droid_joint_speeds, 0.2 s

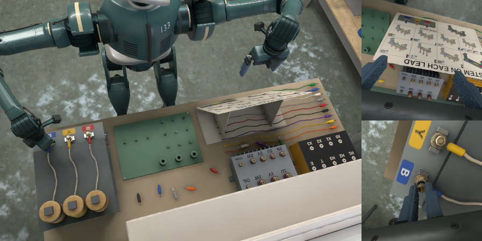R joints 100 88 -106 112 -90 89 -102, 340 -434 924, -9 0 -100, 80 59 -7, 12. L joints 150 71 -115 111 -61 113 -138, 329 349 1182, 0 0 -100, 0 100 0, 110. Torso joints 389. Base. Camera 763 -142 1987, -35 20 -92, 25 96 11

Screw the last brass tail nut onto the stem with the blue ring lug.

[-0.13, 0.02, 0.13, 0.00, 0.00, 0.00, 2.03, 0.93, 0.00, 0.00, 0.00, 0.00, 0.00, 0.00, 0.00, 0.00, 0.000, 0.000, 0.000, 0.00]
